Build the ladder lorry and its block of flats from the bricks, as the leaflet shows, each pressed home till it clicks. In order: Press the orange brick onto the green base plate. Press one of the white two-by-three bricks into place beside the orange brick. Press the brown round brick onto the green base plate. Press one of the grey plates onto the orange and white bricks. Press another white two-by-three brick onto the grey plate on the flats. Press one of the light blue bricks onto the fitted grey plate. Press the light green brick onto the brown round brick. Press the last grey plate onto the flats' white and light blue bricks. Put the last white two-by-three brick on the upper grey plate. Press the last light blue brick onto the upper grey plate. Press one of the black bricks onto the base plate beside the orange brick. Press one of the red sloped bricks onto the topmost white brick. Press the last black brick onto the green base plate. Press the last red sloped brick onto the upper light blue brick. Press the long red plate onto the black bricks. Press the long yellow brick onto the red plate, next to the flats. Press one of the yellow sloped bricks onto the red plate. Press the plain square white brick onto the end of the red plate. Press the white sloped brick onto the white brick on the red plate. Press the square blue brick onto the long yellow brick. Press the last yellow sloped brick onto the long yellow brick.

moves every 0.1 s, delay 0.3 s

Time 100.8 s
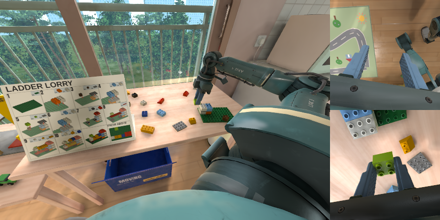C540 R520584378487599498516500401030e586539334 L402557250500600500599500516055e390509177 E450541

hold
hold
hold
hold
hold
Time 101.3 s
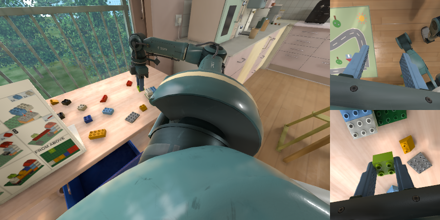C544 R466583376489599493550500413030e543538358 L401555215500600500587500550055e415507142 E429545

hold
R507501502
R516502505499500501500
R526504508499499502500
R533506509498499503500
R539507511498499503500
R543507513498499503500
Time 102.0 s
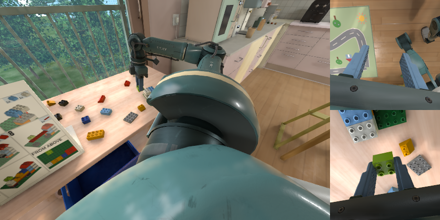C544 R468583376489599493551500414030e545538358 L401555214500600500586500551055e416507142 E429545

R544508513498499503500e531507479
R544510513498499503500e528508479
R541511512498499503500e522507482
R537511511499500502500
R528510508499500502500
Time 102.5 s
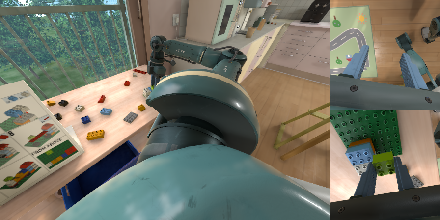C544 R488587382483598489553500415030e560540349 L401555214500600500586500551055e416507142 E429545

R521510506
R512509504
R506507502500500500500
R502505500
R501505500
